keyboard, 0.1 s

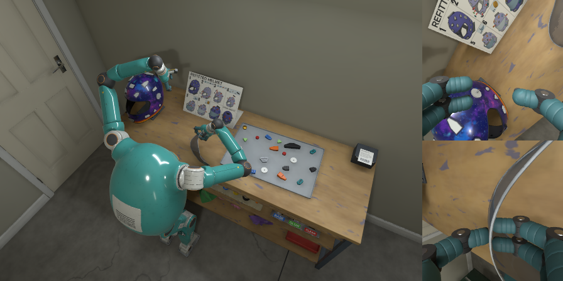R -145 1316 1079, -55 78 31, 69 63 -35, 0, tips 0 -10 130, 12 6 131, -12 6 131. L -291 989 1216, 12 91 40, 8 39 -92, 41, tips 0 30 129, 12 -29 131, -12 -29 131. Base. Camera 2211, -4 79 62, 100 5 0

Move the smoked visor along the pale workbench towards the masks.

R> f1
